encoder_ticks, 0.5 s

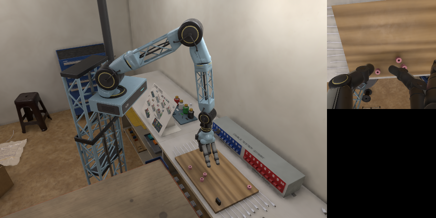R joints -12 56 -4 115 23 10 39, 604 79 152, -1 1 -100, 62 -79 -1, 34, tips 0 -30 176, 30 121 160, 0 27 178, -30 125 157. Torso joints 797. Base. Camera 759 -1016 1156, -30 79 -53, 94 34 -2
1915,2690,2001,3356,2309,2161,2488,34,0,-30,176,30,121,160,0,27,178,-30,125,157,797,0,0,2048

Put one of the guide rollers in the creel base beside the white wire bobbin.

2004,2769,2010,3282,2282,2153,2435,33,0,-29,176,30,123,158,0,28,178,-30,125,157,797,0,0,2048
